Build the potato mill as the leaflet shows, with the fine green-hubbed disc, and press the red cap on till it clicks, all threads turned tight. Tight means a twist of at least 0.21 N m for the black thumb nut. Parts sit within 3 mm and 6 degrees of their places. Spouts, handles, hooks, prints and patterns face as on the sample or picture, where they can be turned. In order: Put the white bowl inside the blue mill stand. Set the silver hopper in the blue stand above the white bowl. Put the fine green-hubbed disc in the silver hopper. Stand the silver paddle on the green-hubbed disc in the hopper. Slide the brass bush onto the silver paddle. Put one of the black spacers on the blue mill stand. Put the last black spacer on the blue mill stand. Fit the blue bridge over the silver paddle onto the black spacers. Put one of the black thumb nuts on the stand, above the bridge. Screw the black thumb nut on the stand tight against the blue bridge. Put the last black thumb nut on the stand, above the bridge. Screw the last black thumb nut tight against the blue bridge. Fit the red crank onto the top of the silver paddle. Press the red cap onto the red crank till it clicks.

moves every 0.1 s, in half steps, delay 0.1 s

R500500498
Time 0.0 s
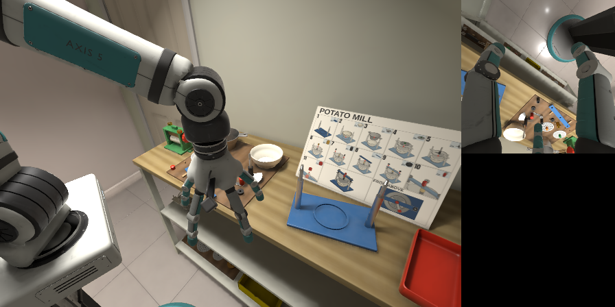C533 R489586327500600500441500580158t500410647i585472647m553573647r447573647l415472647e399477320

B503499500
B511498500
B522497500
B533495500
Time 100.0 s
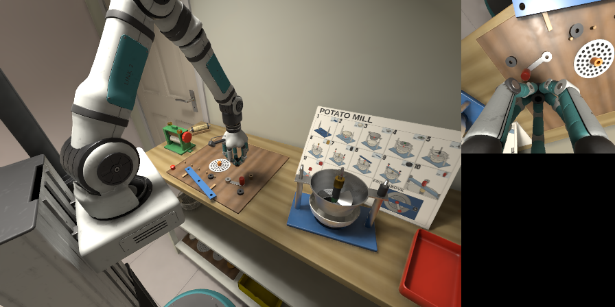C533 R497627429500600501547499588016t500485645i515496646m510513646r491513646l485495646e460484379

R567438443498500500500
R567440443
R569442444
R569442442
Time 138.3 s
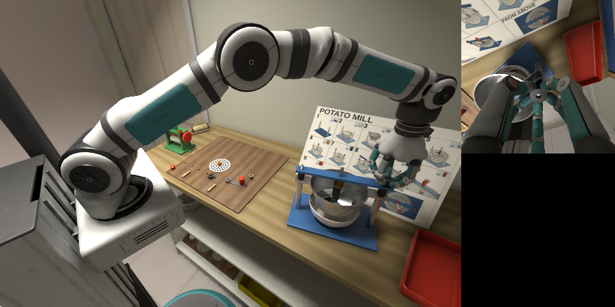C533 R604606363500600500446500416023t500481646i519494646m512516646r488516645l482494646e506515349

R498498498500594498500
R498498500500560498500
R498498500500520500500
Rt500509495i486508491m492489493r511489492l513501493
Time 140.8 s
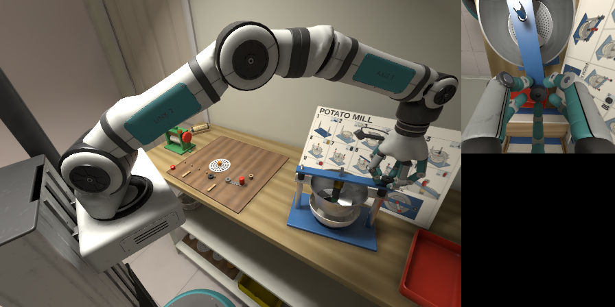C533 R603605363500600500599500513041t500472647i527491646m516523646r483523647l473491647e506514349

R498498500500396500500
R496498500500396500500
R496498500500396498500
R498498500500396498500
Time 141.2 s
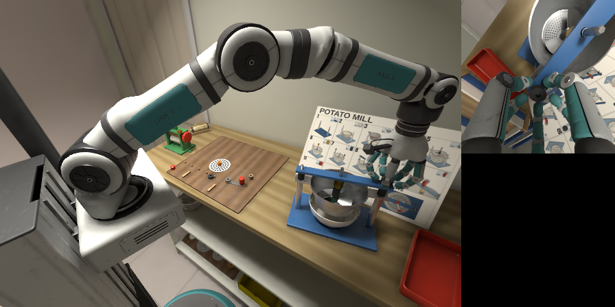C533 R604605363499600500561500580041t500472647i527491646m516523646r483523647l474491647e506515349

R498496498500396500500
R496498500500396500500
R496498500500396500500
R496498500500396500500
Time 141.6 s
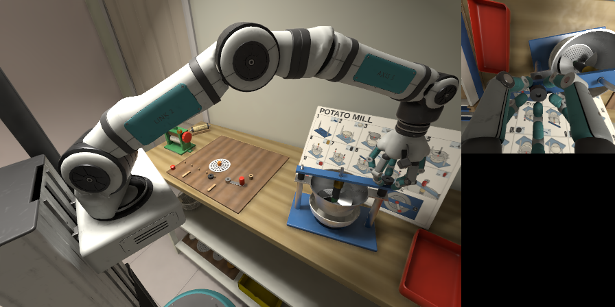C533 R604605363500600500486500599041t500472647i527491646m516523646r483523647l474491647e506515349

R498498500500396498500
R498498500500396498500t500501500r501499500l502500500
R496496500500396500500t500505500i497501501m498497501r503496500l505502500
R496498500500396500500t500506500i496501501m498496501l506502500
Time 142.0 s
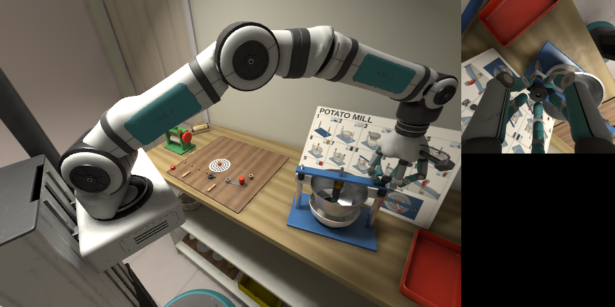C533 R604605363500600500419500559041t500472647i527491646m516523646r483523647l474491647e506514349

R498500500500422500500t500506500i496502500m497496500r503495500l506502500
R498500500500466500500t500505500i494502500m496495500r503495500
R498498500500520500500t500503499i495502498m497496498r503497498l504501498
R496498498500570498500t500506497i491503496m495492496r505493496l509503495
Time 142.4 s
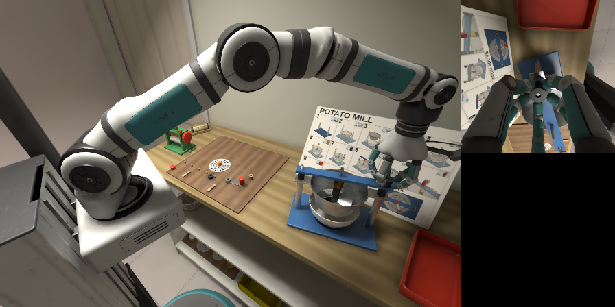C533 R604605363499600500400499509029t500479647i523493647m513519647r487518647l480493647e506515349

R496498498500598498500t500506497i490503495m494492495r506493495l511503495
R496498498500604500500t500506497m494492495r505493496l511503495
R496496500500604500500t500507496i489504494m493491494r506491495l512503494
R496496500500604500500t500508496i488504494m492490494r507490494l514503493
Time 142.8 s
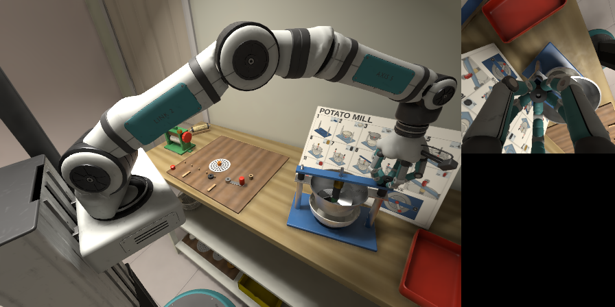C533 R604606363500600500425500566024t500481646i520493646m512516646r488516646l481494646e506514349

R496496500500604500500r507491494
R496496500500606500500
R496496500500606500500
R496496500500604500500
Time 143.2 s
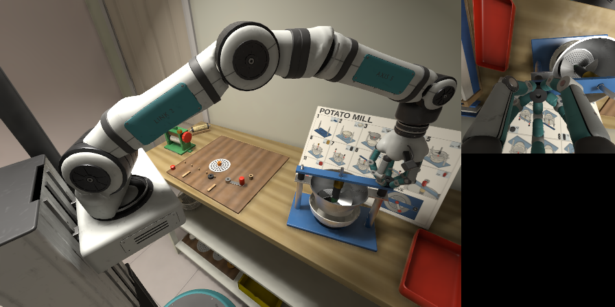C533 R604606363500600500495500600023t500481646i520493646m512516646r488515645l481494646e506514349

R496496500500604500500
R496496500500604500500
R498496500502604500500
R498496500502604500500
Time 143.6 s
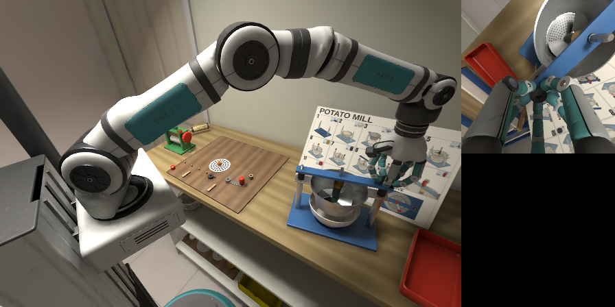C533 R604606363500600500568500573023t500481646i520493646m512516646r488515645l481495646e506514349

R496496500500604500500
R498496500500604500500
R498496500500606500500
R498496500500606500500i488505494m492491494r506492495l514502493
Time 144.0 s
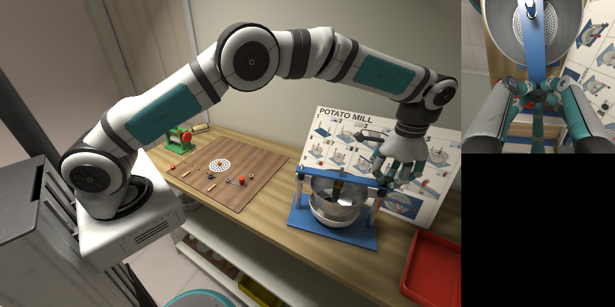C533 R604606363500600500600500503023t500481646i520493646m512516646r488515645l481494646e506515349

R498496500500604500500
R498496500500604498500
R498496500500604498500
R498496500500604500500
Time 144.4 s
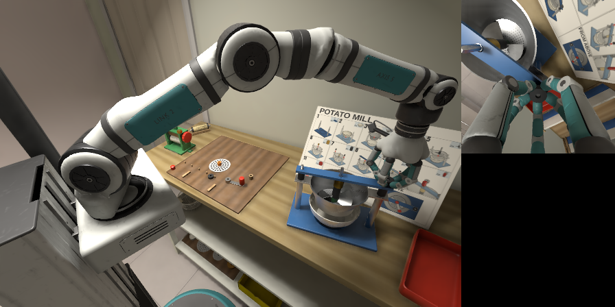C533 R604606363500600500572500430023t500481646i520494646m511516646r488515645l481494646e506515349

R498496500500604500500
R498496500500604500500
R498496500500606500500
R498496500500606500500
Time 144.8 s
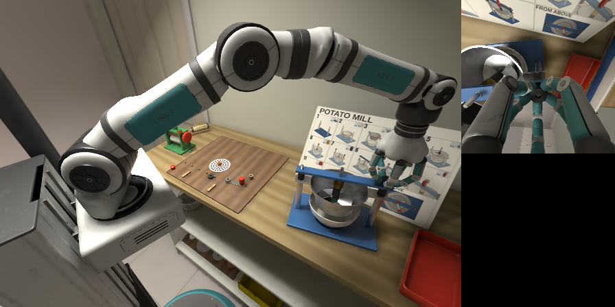C533 R603606363500600500501500400023t500481646i520494646m511516646r488515645l481494646e506515349

R498496500500604500500i488503493r507492495
R498496498500604500500
R498496498498604500500
R498496500498592500500
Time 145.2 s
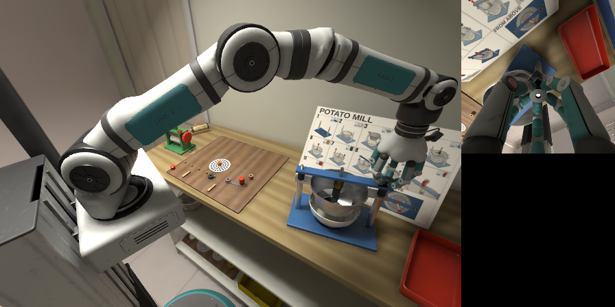C533 R604606363499600500429500430023t500481646i519494646m511516646r488515646l481494646e506515349

R496496500500552498500
hold
R498496498500502500500
hold
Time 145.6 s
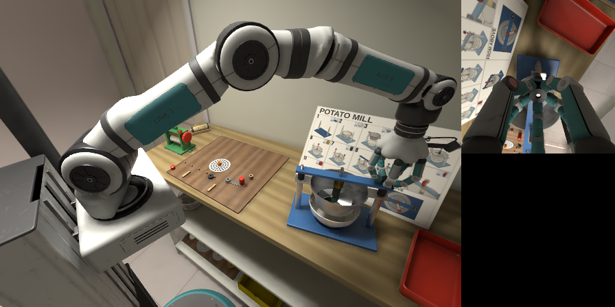C533 R604606363500600500406500466023t500481646i520494646m511516646r488515646l481494646e506514349

hold
Rt500505497i492502496m495494496r505495497l510502495
R496494500500492500500t500501499i498500499m499498499r501499499l502500499
R496494500500456500500t500499500i501500500m500501500r500501500l499500500
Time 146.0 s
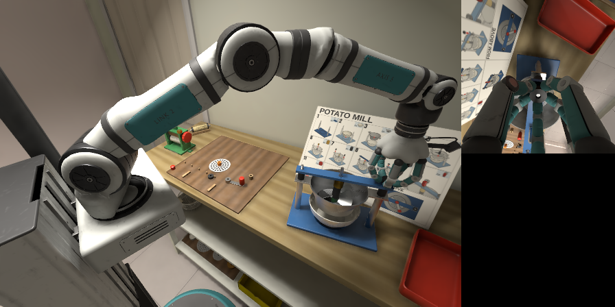C533 R604606363500600500406500465024t500481646i520494646m511517646r488516646l481494646e506515349

R498494500500416500500r500501500
R498494500500398500500t500499500i501500500m501501500r500501500l499500500
R496496500500396498500
R496496498500396498500t500496500i503499500m503503500r499503500l497499500
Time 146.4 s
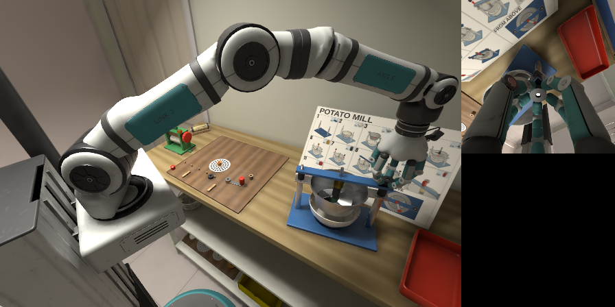C533 R604605363500600500444500417028t500479646i521493646m512518646r486517646l479493647e506515349

R496496498500396500500t500493500i505498500m504504500r497505499l494498500
R496498500500396500500t500494500r497505500
R498500500500396500500
R498498500500396500500
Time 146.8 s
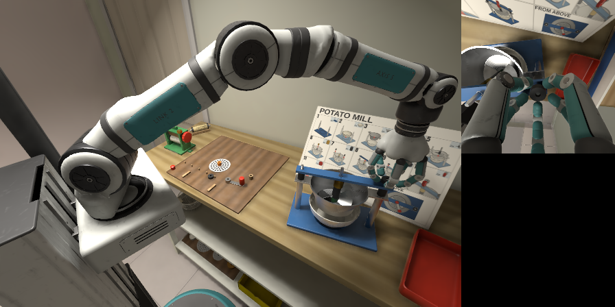C533 R604605363500600500520500402038t500472646i525492646m515522646r484522646l475492647e506514349

R496498500500396500500i501500501
R496498500500394500500
R496498500500394500500
R498498500500396500500
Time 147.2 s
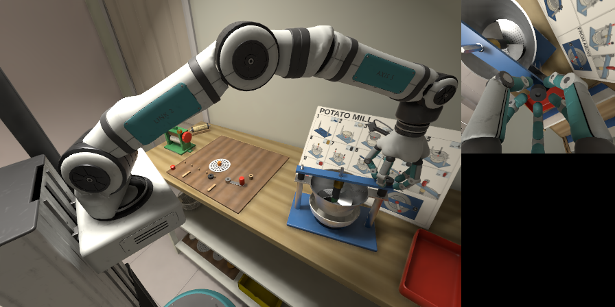C533 R604605363500600500584500446040t500472646i527491647m516522646r483522646l473491647e506514349

R498498500500396500500
R496498500500396500500
R496498500500396500500
R498496500500396500500
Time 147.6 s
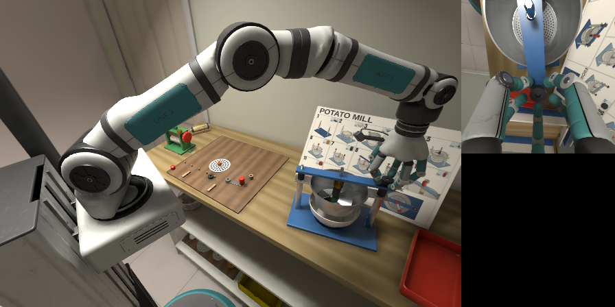C533 R603605363500600500598500522040t500472646i527491647m516522646r483522646l473491647e506514349

R498498500500396500500
R498498500500396500500
R496498498500396498500
R496498498500396498500
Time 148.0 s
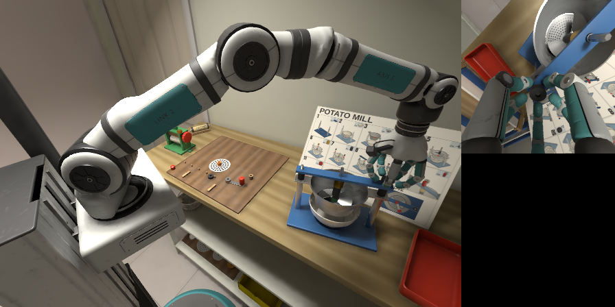C533 R604605363500600500553500585040t500472646i527491647m516522646r483522646l473491647e506515349

R496496500500396500500
R498498500500396500500
R498498500500396500500
R496498500500396500500
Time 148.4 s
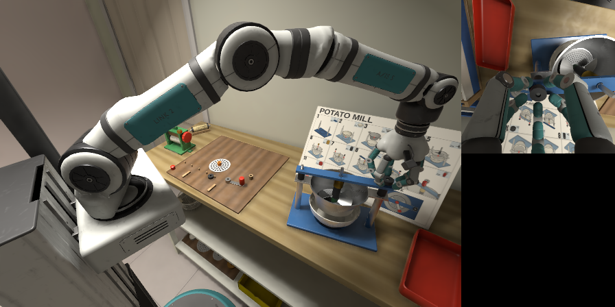C533 R604605363500600500476500597040t500472646i527491647m516522646r483522646l473491647e506514349

R496498500500396500500
R498496500500396498500i499500500l501500500
R498498500500394498500t500503501i495501500m498497501r502498501l505501500
R496498500500396500500t500504501i494502500m498496501r503497501l505502500
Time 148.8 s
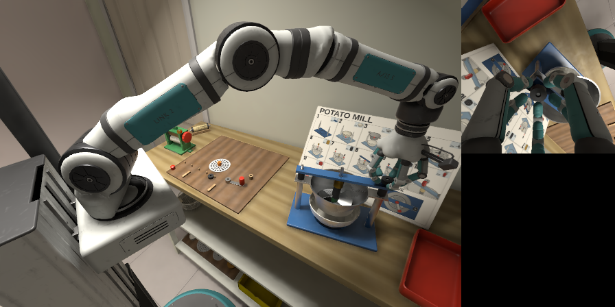C533 R604605363500600500414500551040t500472646i526492647m516522646r483522646l474491647e506514349

R496500500500424500500t500504500m497496500l505502500
R498500500500466500500t500506500i495502500m496495500r504495500l505502500
R498498500500520500500t500503499i497501498m497497498r502497498l503501498
R496498500500570500500t500505497i492502496m495493496r504494496l507502496
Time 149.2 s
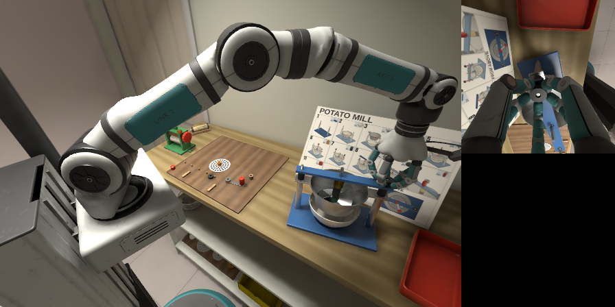C533 R604605363500600500401500511029t500478647i521493647m513518647r487519647l479493647e506515349

R496498500500596500500t500507496i488504494m493490494r506491494l512503494
R498496500500604500500t500508496i487505493m492489493r507490494l514504493
R498496500500606500500t500507497m492490494
R498496500500604500500r506492495
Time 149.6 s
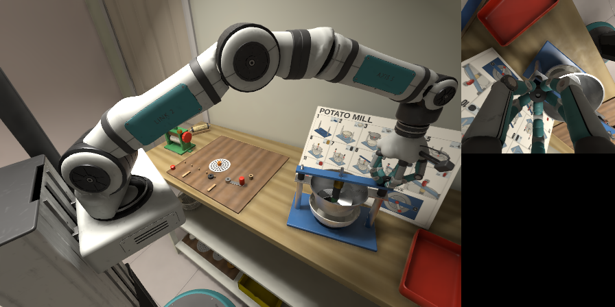C533 R604606363499600500432500574023t500480645i519494646m512515646r489516645l480494646e506515349

R498496500500604500500
R498496500500604500500
R496496500500604500500
R496496500500606500500
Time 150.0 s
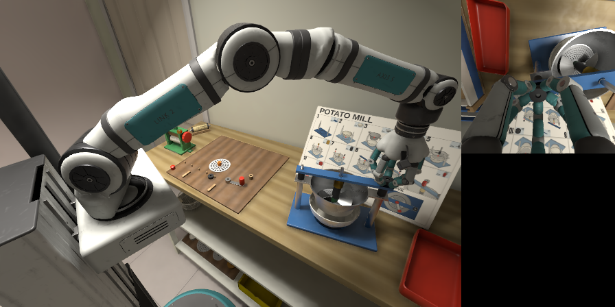C533 R604606363500600500505500600023t500480645i519494646m512515646r489516645l480494646e506515349

R498496500500606500500
R498496500500604500500
R496496500500604500500
R496496500500604500500i487504493m491492493l513503493
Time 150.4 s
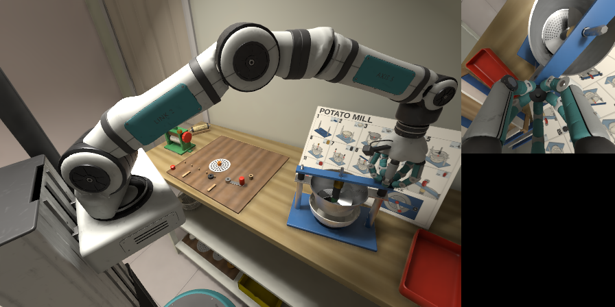C533 R604606363500600500575500566023t500480645i519494646m512515646r489516645l480494646e506515349

R498496500500604500500
R498496500500604500500
R496496500500604500500
R496496500500604500500
